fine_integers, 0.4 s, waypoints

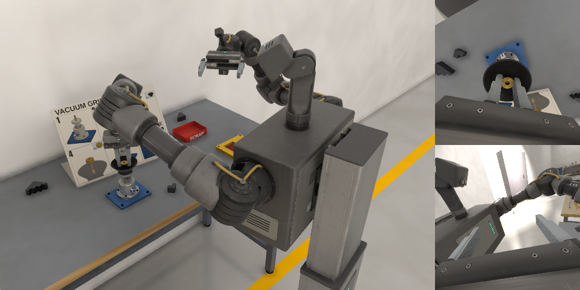R 373 -94 465, -47 88 -7, 88 47 -2, 110. L 618 127 147, 0 0 -100, 71 71 0, 22. Base. Camera -357 896 968, 51 -68 -53, -80 -60 0
37317,-9436,46462,-8930,-14510,-8045,11000,61802,12703,14689,-12028,-29014,-35,2224,0,0,0

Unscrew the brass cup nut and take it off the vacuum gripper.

37376,-9408,46426,-8931,-14508,-8043,11000,61916,12727,14871,2985,-31282,-41,1320,5,1,-2
